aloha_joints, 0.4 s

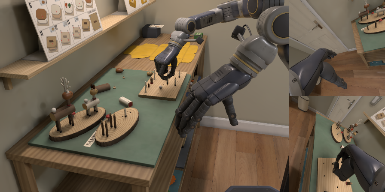R joints 73 74 -101 110 76 -45 -8, 446 -185 89, 5 5 -100, 71 71 7, 0, tips 18 37 105, 19 55 107, 6 44 65, -10 40 58, -21 39 53. L joints 85 57 -47 123 60 -106 19, 374 380 234, 0 0 -100, -99 -17 0, 96, tips 15 12 123, 21 -106 124, 4 -106 125, -13 -107 122, -28 -104 102. Torso joints 560. Base. Camera 475 897 565, 5 -89 -45, -100 -4 -3
[1.481, 1.000, -0.828, 2.148, 1.042, -1.855, 0.326, 1.00, 0.015, 0.012, 0.123, 0.021, -0.106, 0.124, 0.004, -0.106, 0.125, -0.013, -0.107, 0.122, -0.028, -0.104, 0.102, 1.274, 1.293, -1.756, 1.928, 1.333, -0.785, -0.132, 0.00, 0.018, 0.037, 0.105, 0.019, 0.055, 0.107, 0.006, 0.044, 0.065, -0.010, 0.040, 0.058, -0.021, 0.039, 0.053, 0.560, 0.000, 0.000, 0.000]

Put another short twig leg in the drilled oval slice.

[1.483, 0.997, -0.828, 2.150, 1.041, -1.855, 0.325, 1.00, 0.015, 0.012, 0.123, 0.021, -0.106, 0.124, 0.004, -0.106, 0.125, -0.013, -0.107, 0.122, -0.028, -0.104, 0.102, 0.924, 1.300, -1.666, 1.665, 1.483, -0.798, -0.288, 0.01, 0.018, 0.041, 0.104, 0.020, 0.051, 0.105, 0.006, 0.045, 0.063, -0.010, 0.043, 0.056, -0.021, 0.040, 0.051, 0.561, 0.000, 0.000, 0.000]
